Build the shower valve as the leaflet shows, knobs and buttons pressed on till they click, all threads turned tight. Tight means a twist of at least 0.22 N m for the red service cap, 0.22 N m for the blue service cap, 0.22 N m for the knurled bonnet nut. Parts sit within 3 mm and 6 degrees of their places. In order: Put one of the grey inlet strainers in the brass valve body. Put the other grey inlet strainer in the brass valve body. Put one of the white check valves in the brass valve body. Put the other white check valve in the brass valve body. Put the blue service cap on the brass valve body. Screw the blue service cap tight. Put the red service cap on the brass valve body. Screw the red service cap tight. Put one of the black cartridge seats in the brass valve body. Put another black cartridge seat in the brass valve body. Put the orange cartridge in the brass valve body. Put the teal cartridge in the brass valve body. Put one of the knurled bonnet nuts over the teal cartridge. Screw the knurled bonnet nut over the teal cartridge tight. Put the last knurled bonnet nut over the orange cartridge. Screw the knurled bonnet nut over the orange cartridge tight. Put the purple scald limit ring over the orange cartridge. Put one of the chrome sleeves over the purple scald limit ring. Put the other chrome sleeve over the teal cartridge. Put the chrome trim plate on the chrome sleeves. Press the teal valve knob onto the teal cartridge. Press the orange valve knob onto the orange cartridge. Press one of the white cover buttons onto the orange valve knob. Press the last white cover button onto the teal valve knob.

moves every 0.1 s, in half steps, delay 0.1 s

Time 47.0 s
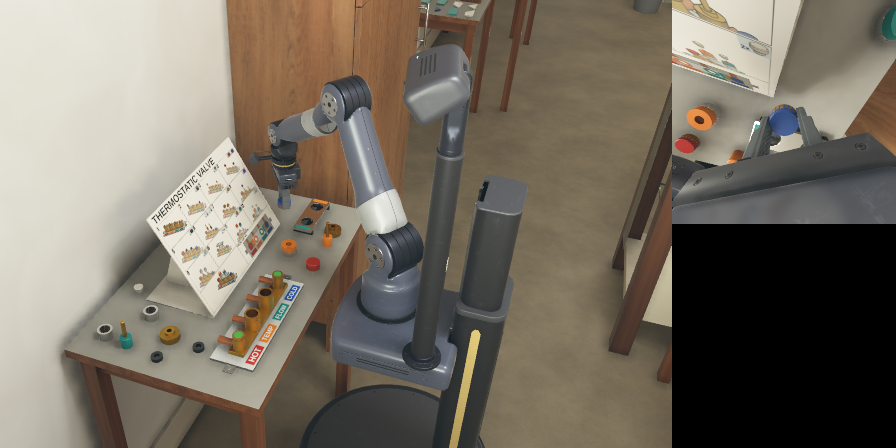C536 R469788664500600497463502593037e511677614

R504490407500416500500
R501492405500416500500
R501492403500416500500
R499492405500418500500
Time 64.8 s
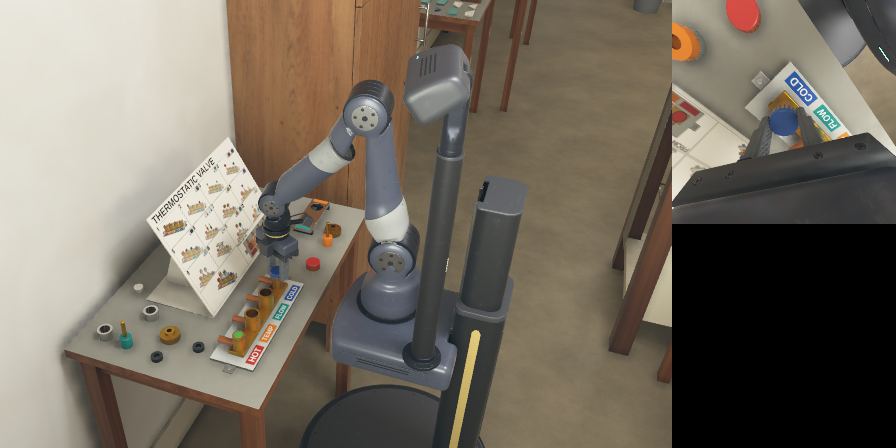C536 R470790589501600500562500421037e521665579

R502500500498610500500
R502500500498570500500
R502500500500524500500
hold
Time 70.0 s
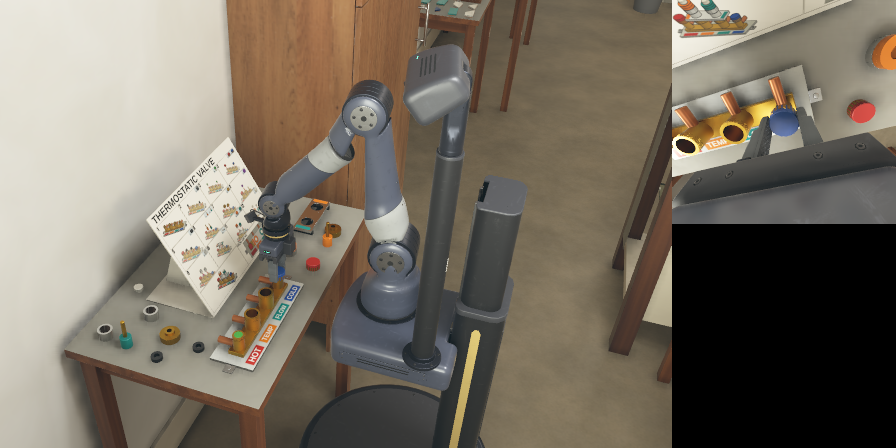C536 R470790589501600500544500590037e521665579

R502500500500616500500
R502500500500618500500
R502500500500618500500
R502500500500620500500
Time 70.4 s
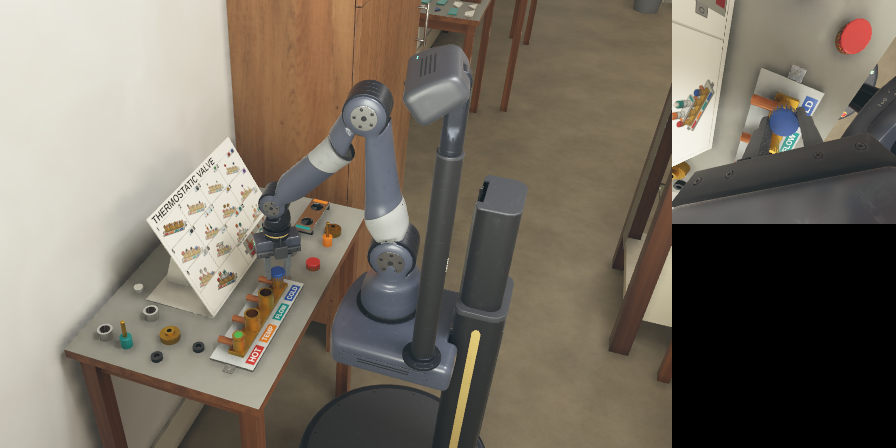C536 R470791589500600500594500533037e521665579

R502500500500618500500
R502500500500616500500
R502500500500618500500
R502500500498620500500
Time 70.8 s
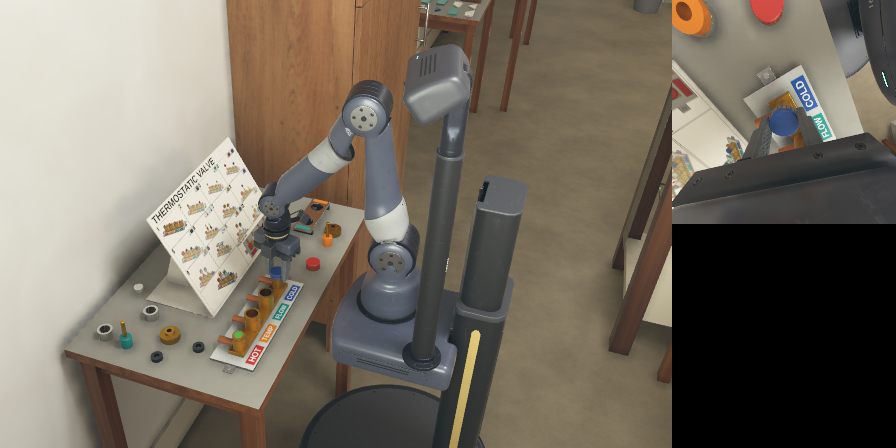C536 R470791589501600500578500438037e521665579

R502500500498620500500
R502500500500610500500
R502500500500570500500
R502500500500524500500
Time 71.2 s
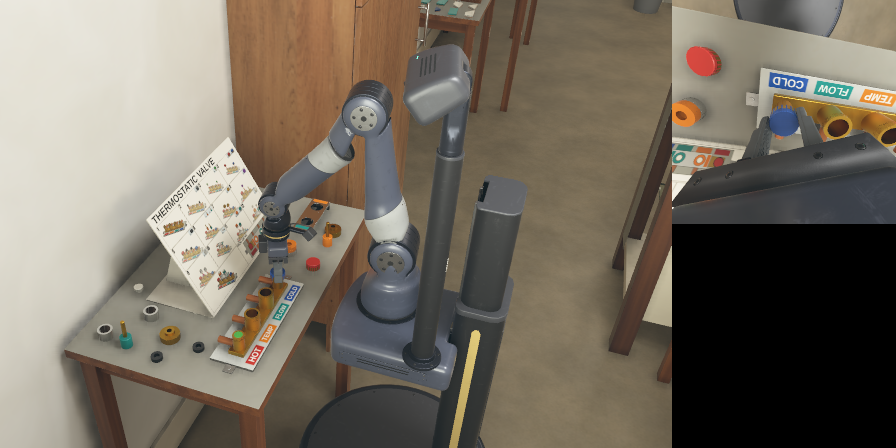C536 R470791589501600500507500400037e521665579

hold
hold
R502500500500450500510
R502500500500400500507
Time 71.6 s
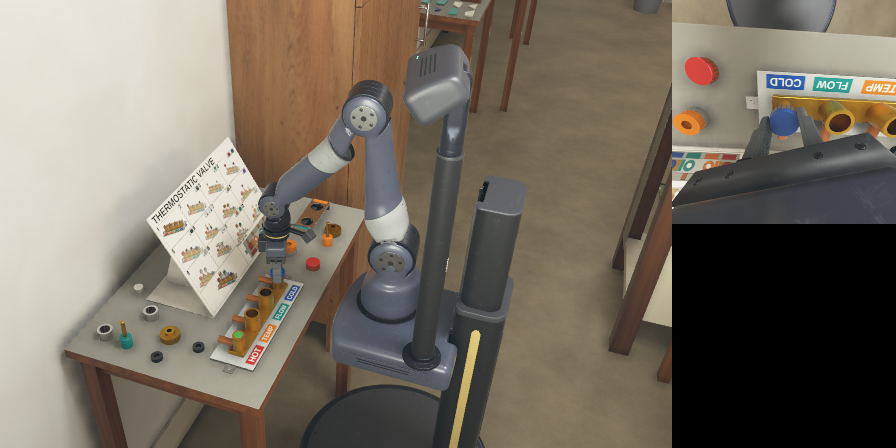C536 R470791589501600500507500400037e521665579

R500500500500384500500
R500498502500382500500
R500498502500380500500
R500498502500380500500
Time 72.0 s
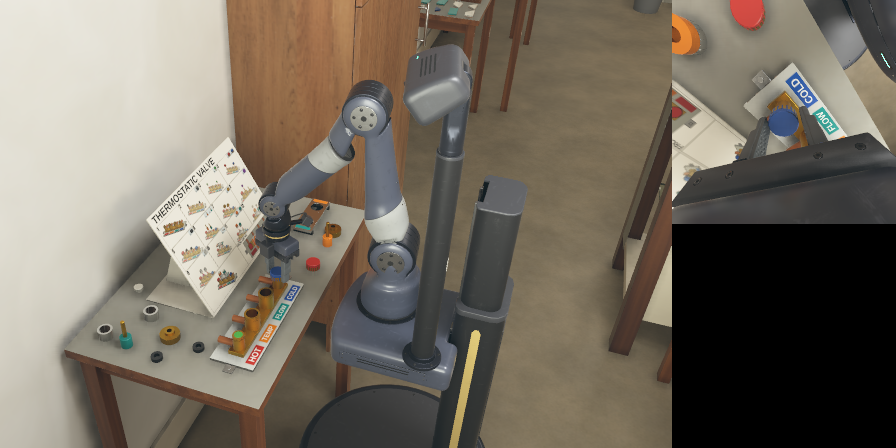C536 R470791589501600500581500442044e521665579

R500500500500382500500
R500500500500382500500
R502500500500384500500
R502500502500382500500
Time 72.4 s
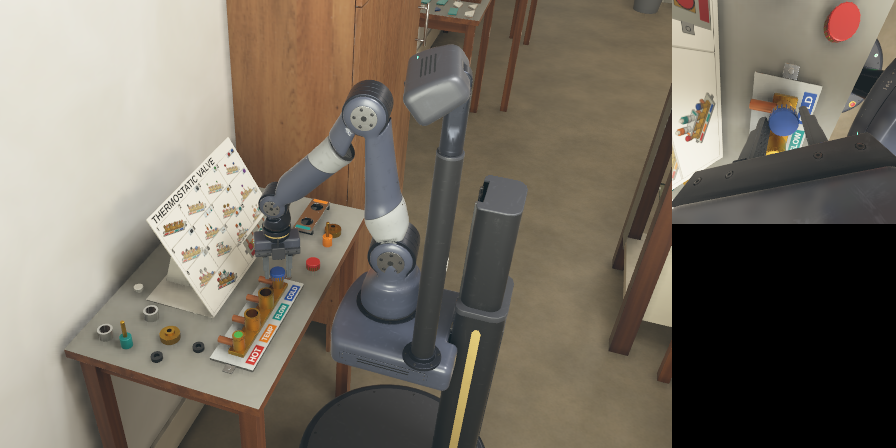C536 R470791589500600500596500527044e521665579

R500500502500380500500
R500498500500380500500
R500498500500380500500
R500500502500380500500
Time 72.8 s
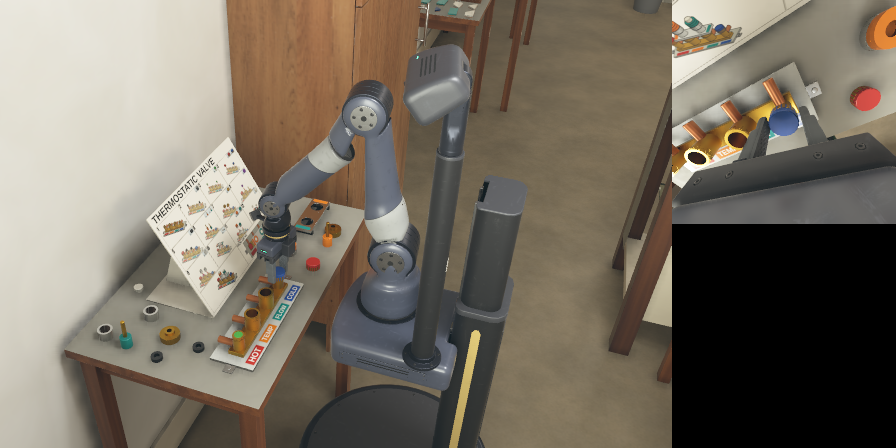C536 R470791589501600500549500587044e521665579

R502500502500382500500
R502500500500380500500
R502500500502382500500
R500500502502382500500
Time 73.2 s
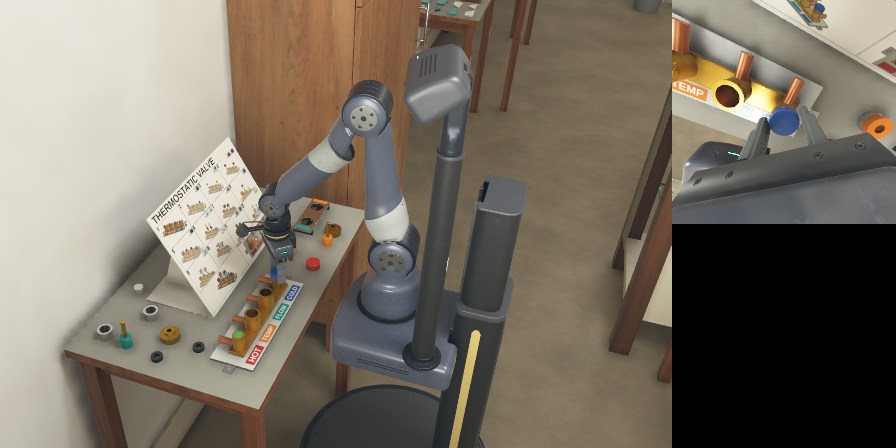C536 R470791589501600500451501587044e521665579

R500498500500384500500
R500498500500382500500
R500500500500380500500
R502500502500388500500
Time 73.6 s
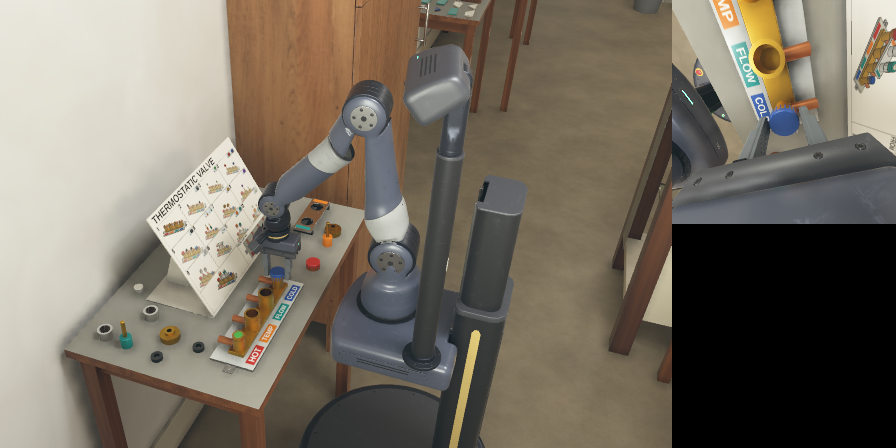C536 R470791589501600500401501517044e521665579

R502500502500430500500
hold
hold
R500498500500500500500
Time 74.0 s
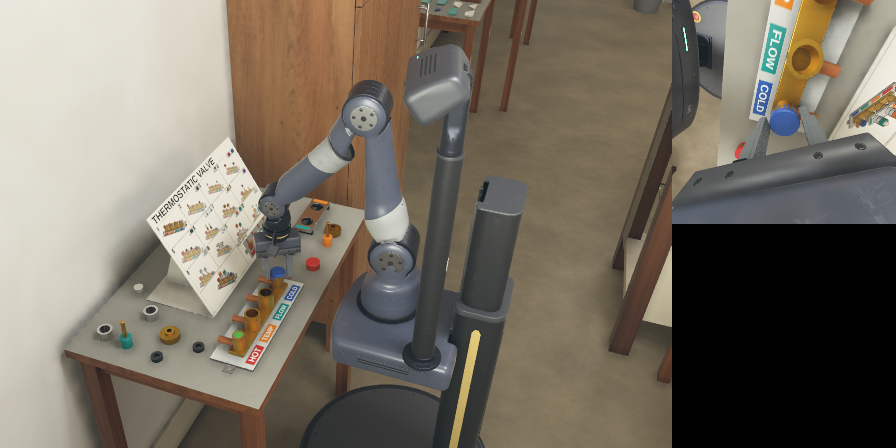C536 R470791589501600500403501475044e521665579

R500498500500508500484
R500500500500546500500
R500500502500586500500
R502500502500606500500
R502500502500612500500
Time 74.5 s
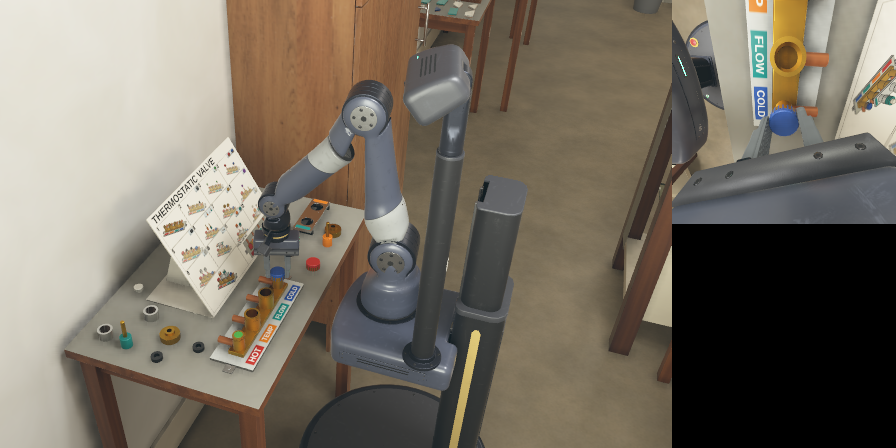C536 R470791589501600500400501498037e521665579

R502500502500610500500
R502500502500608500500
R502500502500610500500
R502500502500610500500
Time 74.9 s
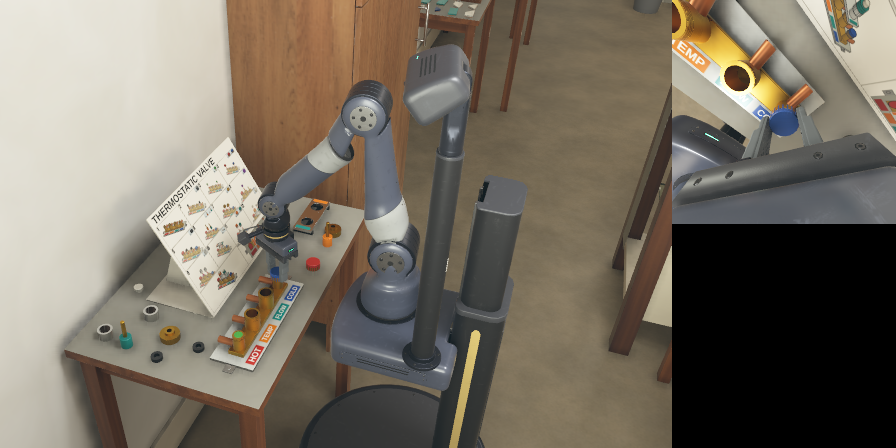C536 R470791589501600500439501579037e520665579

R502500502500610500500
R502500500500610500500
R502500500500608500500
R502500500500612500500
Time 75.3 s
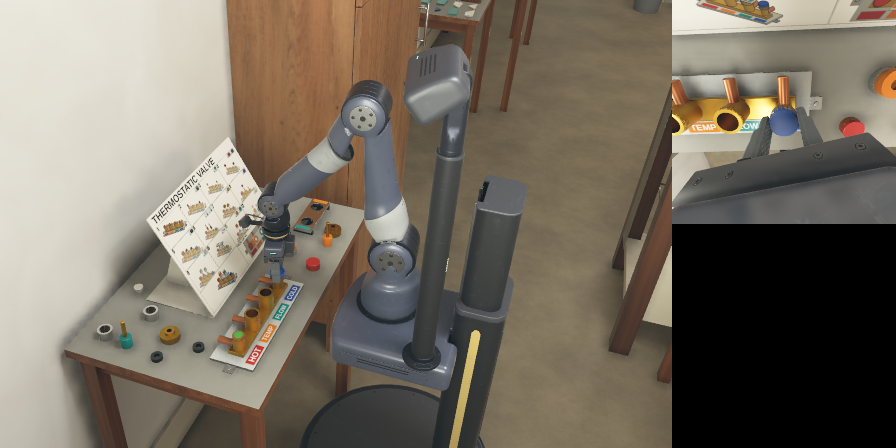C536 R470791589501600500507500600037e520665579

R502500500500610500500
R502500500500610500500
R502500500500612500500
R502500502500612500500
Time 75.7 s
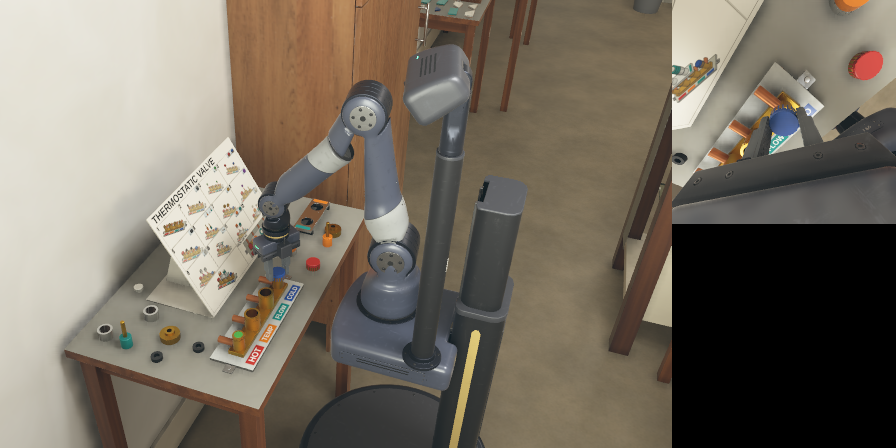C536 R470791589501600500584499554038e520665579

R502500502500616500500
R502500502500606500500
R502500502500566500500
R502500500500526500500
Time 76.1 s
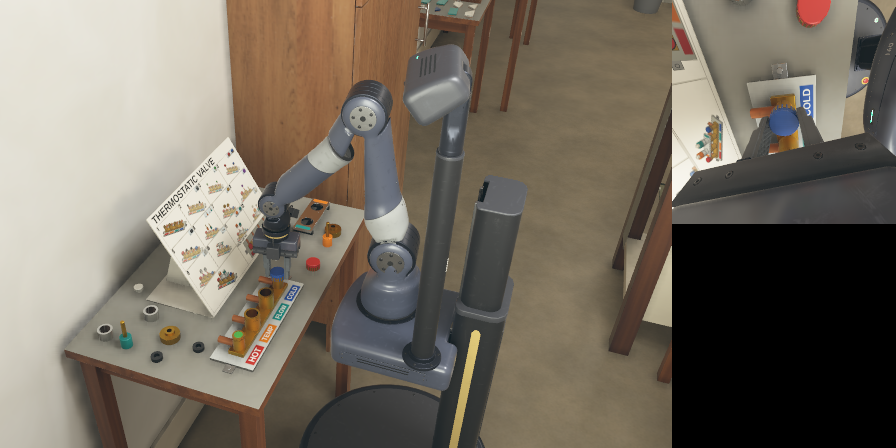C536 R470791589501600500597499476037e520665579

hold
hold
R502500502500502500520
hold
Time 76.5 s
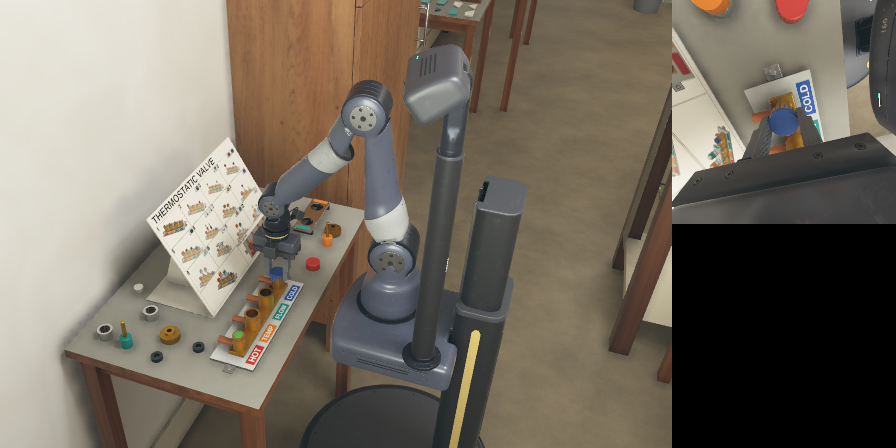C536 R470791589501600500594499466037e520665579

hold
R500500500
hold
hold
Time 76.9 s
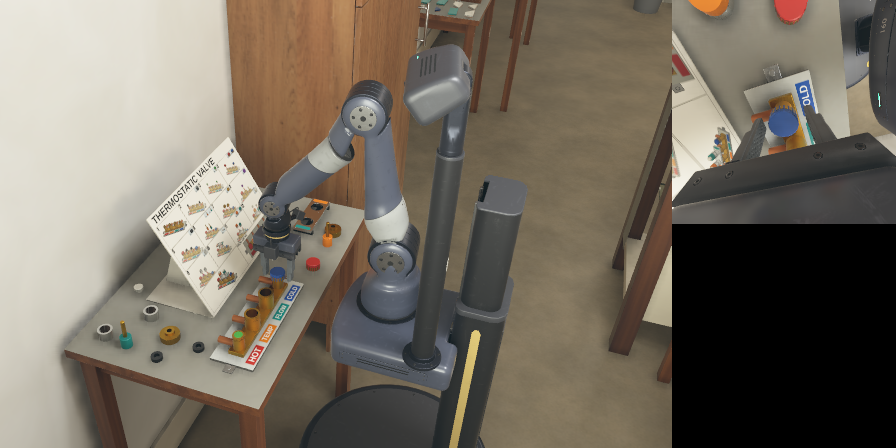C536 R470791589501600500594499466057e520665579

R500494502
R502472502
R505450505500496500500
R515458520500484500500
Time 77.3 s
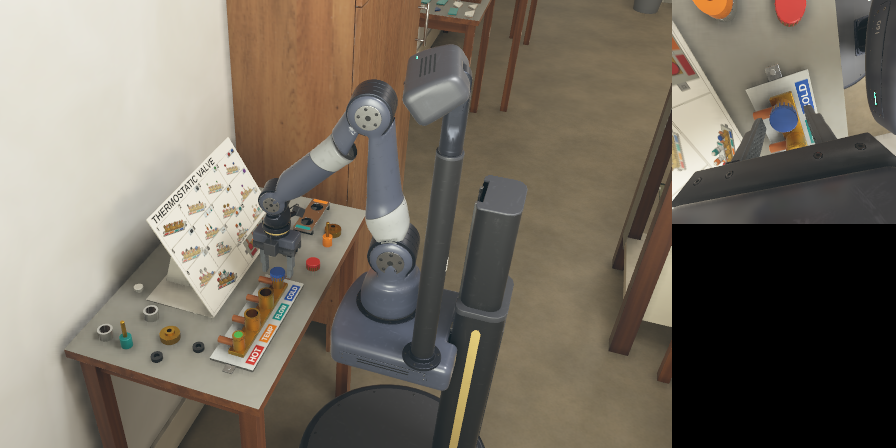C536 R470787589501600500594499466057e523664579

R529480538500472500500
R546508560500454500500
R560528575500436500500
R569540578502428500500
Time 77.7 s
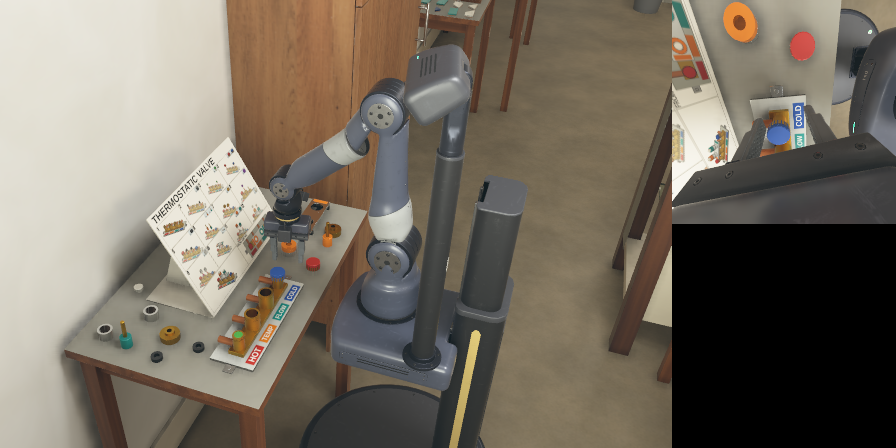C536 R478784599500600499600500493057e531663578

R571548575502428500500
R554546557502444498500
R537540537502462498500
R519524520502480500500
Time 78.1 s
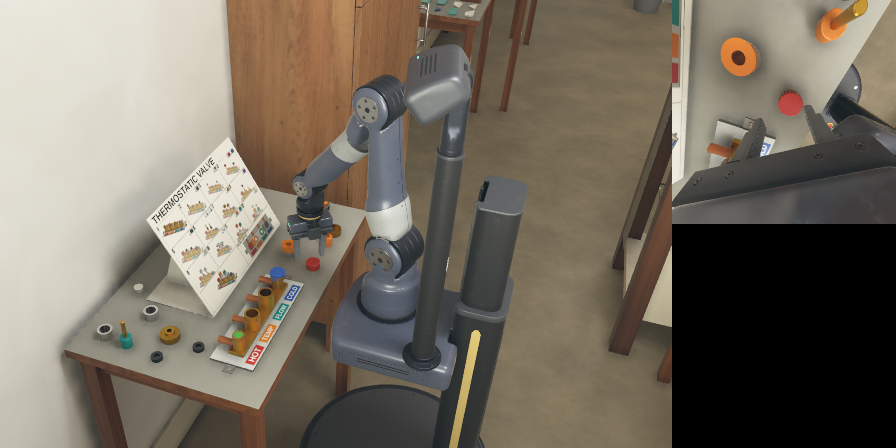C536 R490794614500600499592500539057e527664585

R507506505500494500500
R502500500
hold
R500502502
R500518502
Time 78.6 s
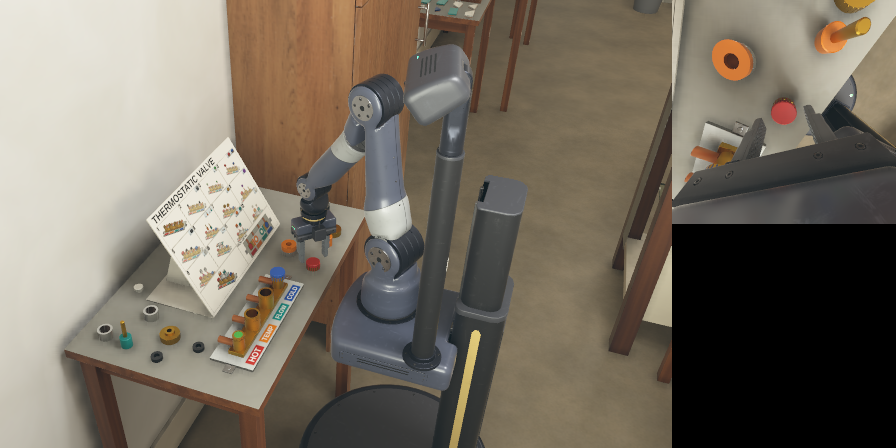C536 R492796615500600499590500544057e525665588

R500532500
R500532500
R500524500
R500512500
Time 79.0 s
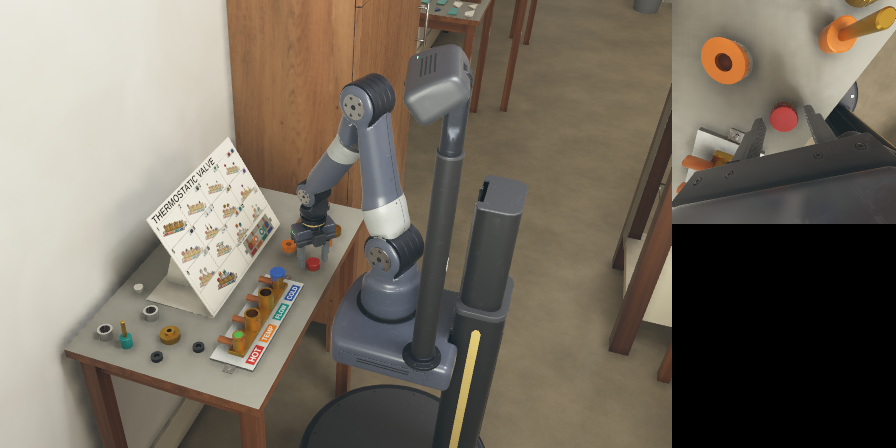C536 R492801615501600499590500544057e520667592

hold
hold
R500500502500500500471
hold
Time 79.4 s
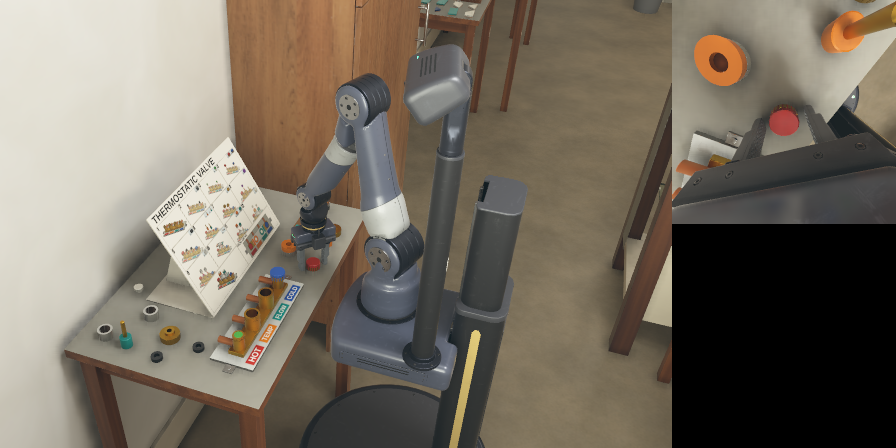C536 R492803615501600499590500544057e519667593

hold
hold
hold
hold
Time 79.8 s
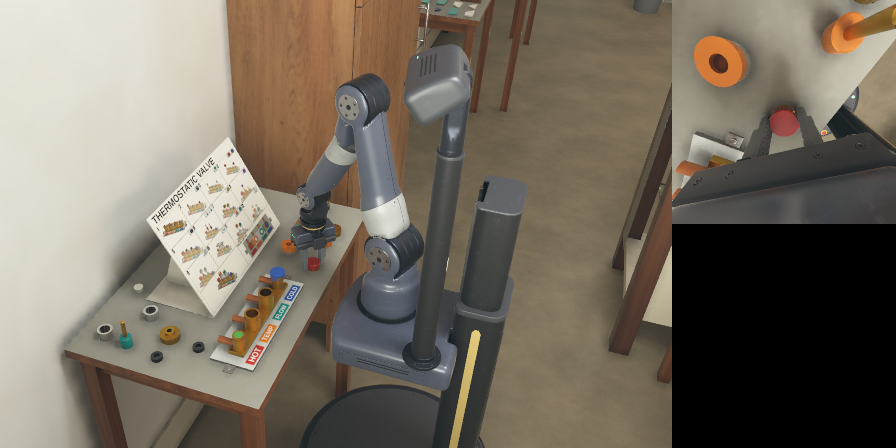C536 R492803615501600499590500544037e518667594

R500494498500498500500
R499472492500490500500
R496450482500478500500
R491448461500456500500
R484456442500432500500
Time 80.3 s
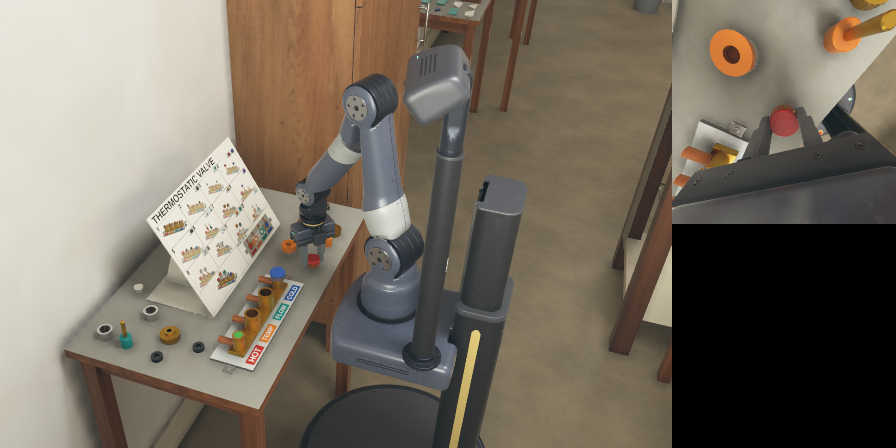C536 R491797613501600499586500551037e524665588

R481466430500420500500
R478472428498416498500
R476476427498412498500
R474478427498410500500
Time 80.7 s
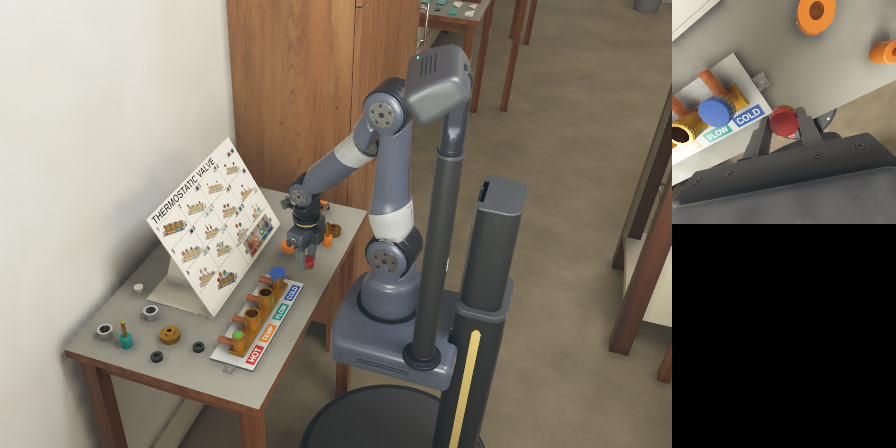C536 R487789599501600500545499589037e533663578

R472480427498410500500
R470482427498410500500
R466486430498410500500
R465490432500412500500
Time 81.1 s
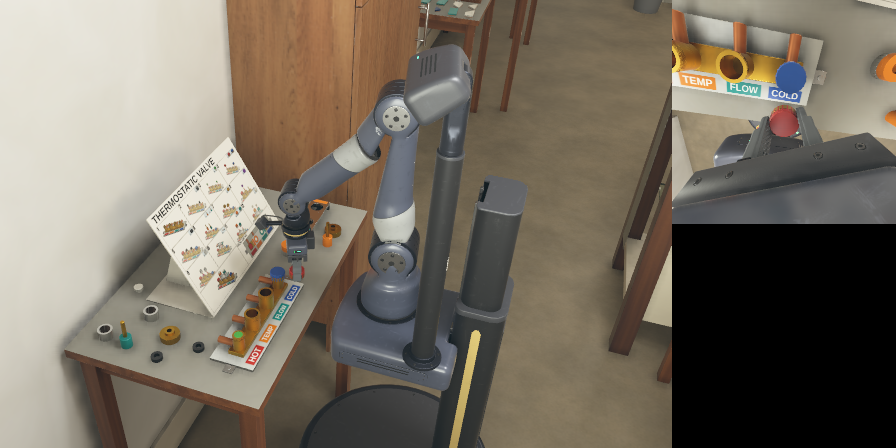C536 R481785583501600501479500598037e536663575

R463492432500414500500
R461494433498412500500
R459496433498410498500
R457498435498412500500
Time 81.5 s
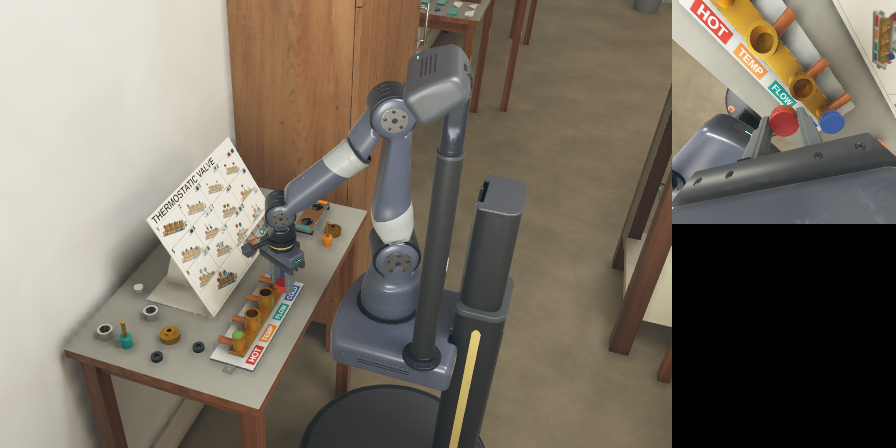C536 R474783568501600501423500564037e531663574

R455500435498412500500
R455502437498412500500
R455504435498412500500
R455504435498414500500
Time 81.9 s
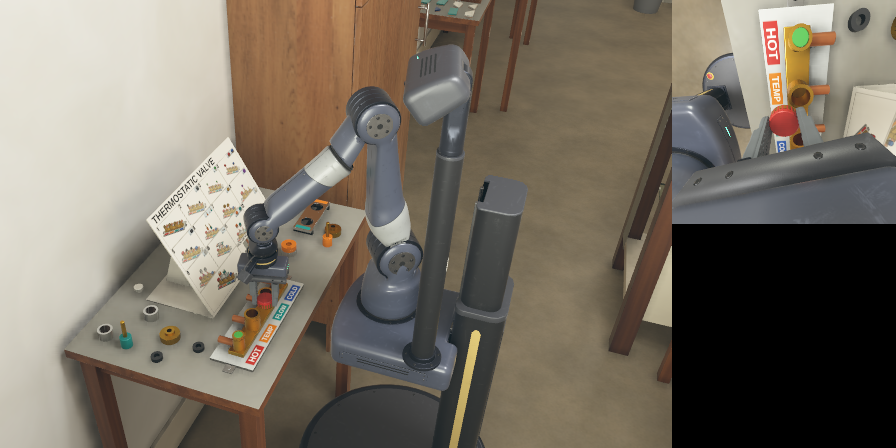C536 R464783554501600501400501502037e522665570

R458504439500416500500
R460506445498420500500
R468510454498436500500
R477514467498454500500
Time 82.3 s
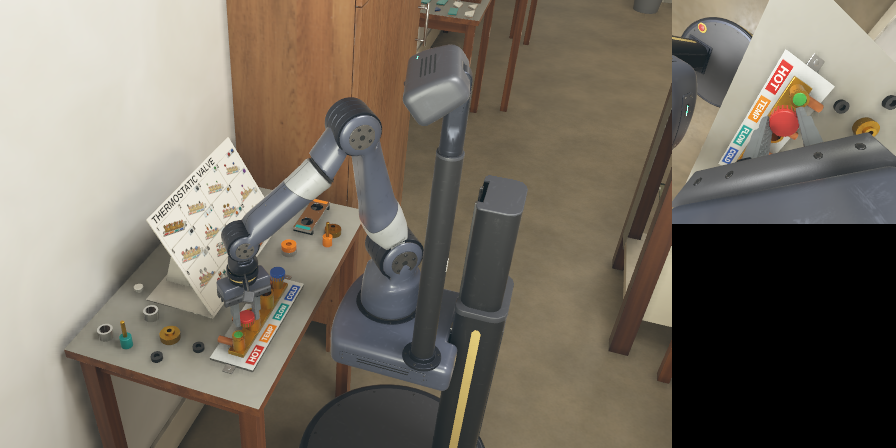C536 R456784541501600501415502448037e512668563

R490508485498476502500
R496500499500492502500
R500498502
hold
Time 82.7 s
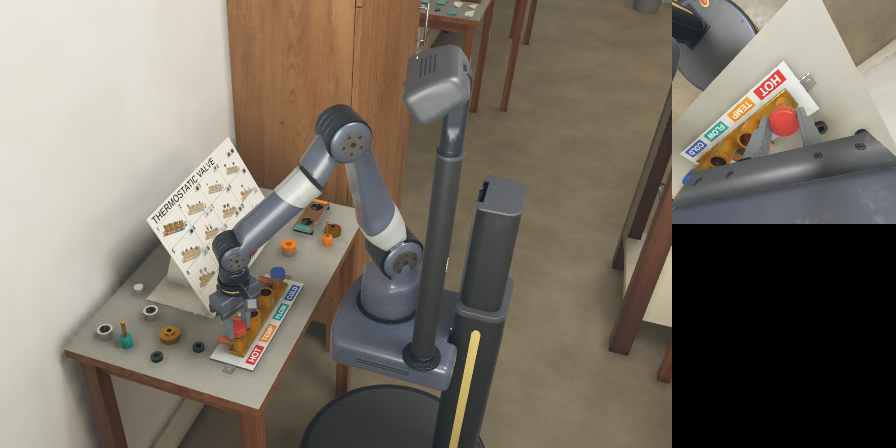C536 R451786535501600501434501425037e508670560

R502500502
R504502501
R504506501
R502510502
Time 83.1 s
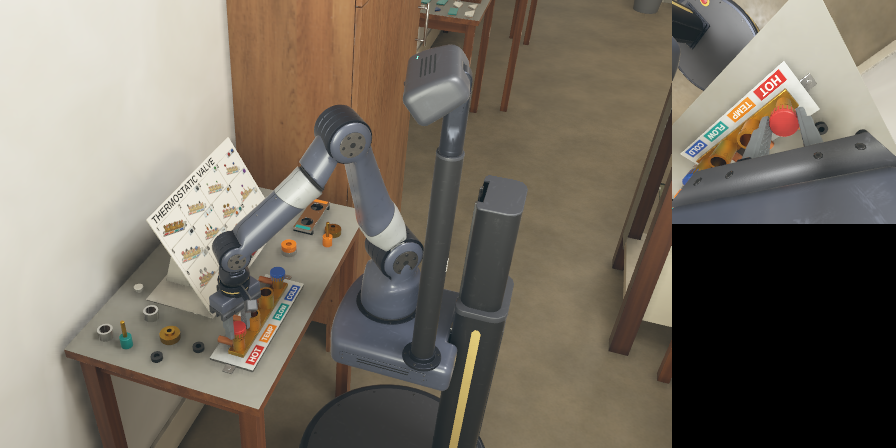C536 R451787535501600501434501425037e508670560

R500510502
R500506502
hold
hold
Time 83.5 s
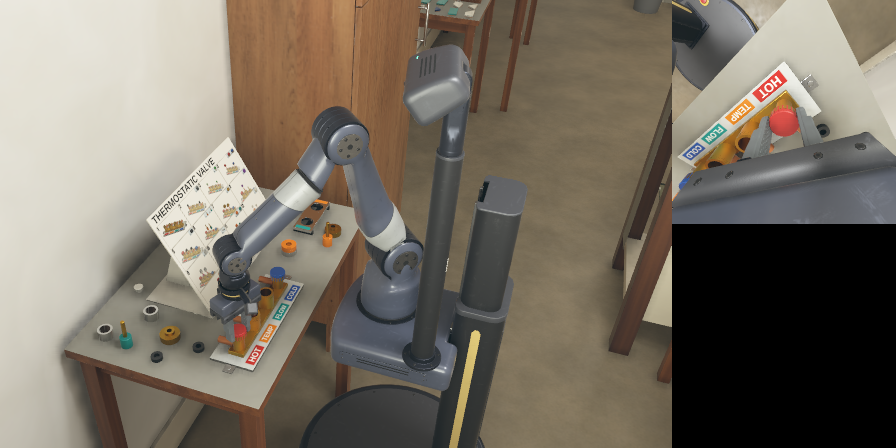C536 R452789535501600501434501425037e506671560

R500500502498550500500
R500500502498600500500
R500500502500618500500
R502500502500616500500
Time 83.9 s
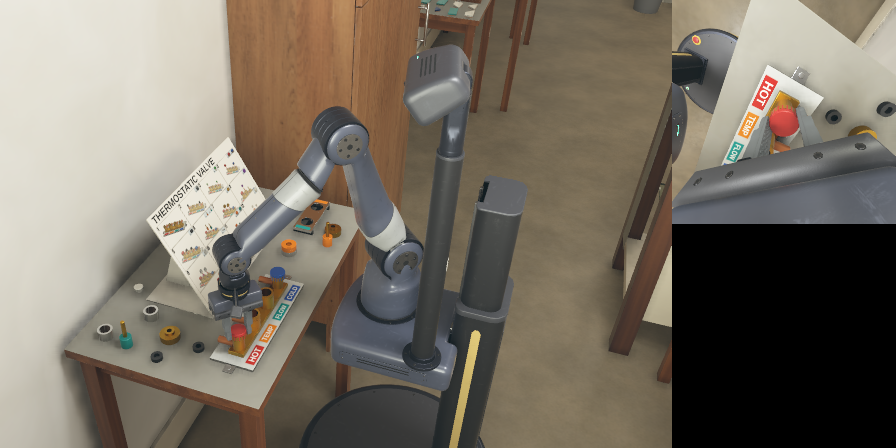C536 R452789535501600500407501464037e506671560

R502500502500616500500
R502500502500618500500
R502500502500618500500
R502500502500616500500
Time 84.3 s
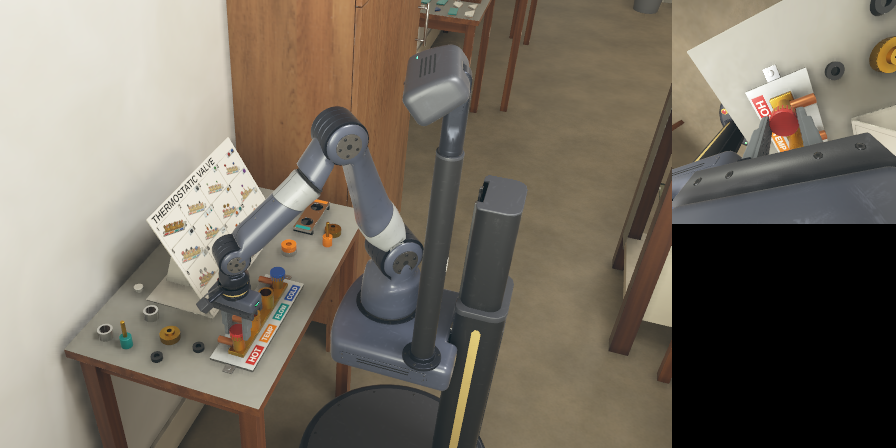C536 R451789535501600500413501550037e506671560

R504500501500618500500
R504500501500618500500
R504500501500620500500
R504500501500616500500
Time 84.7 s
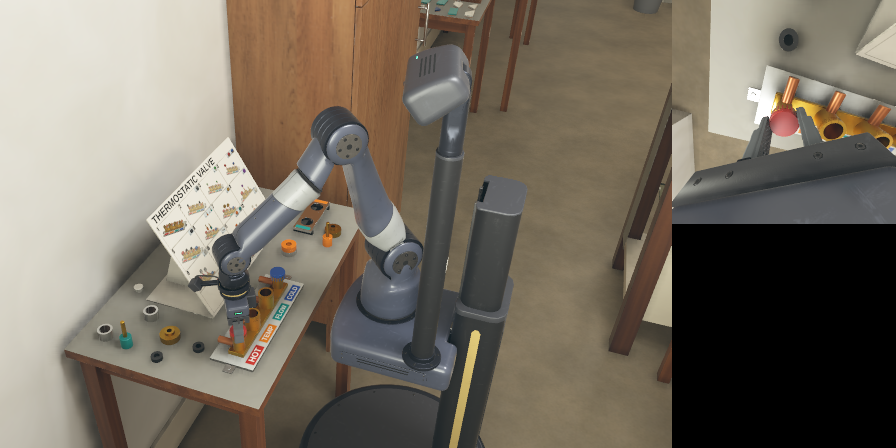C536 R451789535501600500474500597037e506671560

R504500501500620500500
R504500501500618500500
R504500499500616500500
R504500499500620500500
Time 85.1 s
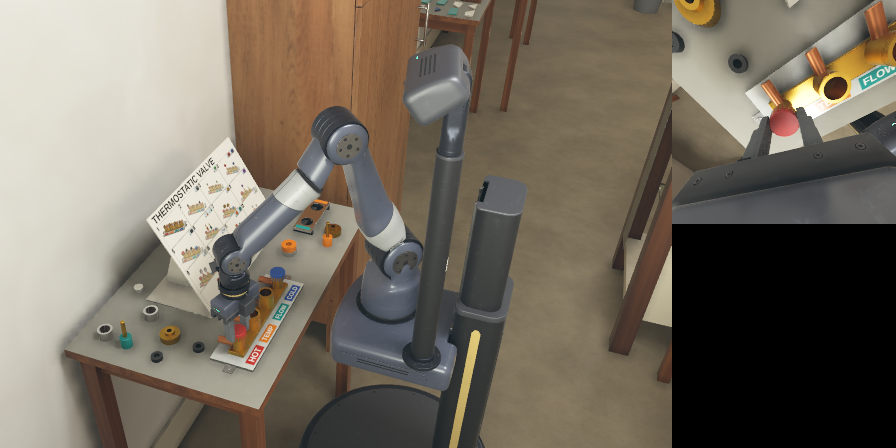C536 R451789535500600500567500574037e506671560

R504500499500618500500
R504500499500618500500
R504500499500620500500
R502500500500616500500
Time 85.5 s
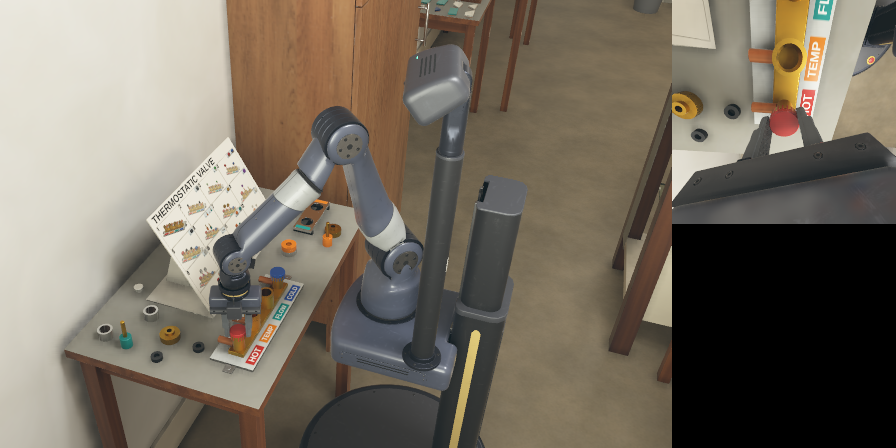C536 R451789535500600501600500493037e506671560

R502500500498616500500
R502500500498608500500
R502500500500568500500
hold
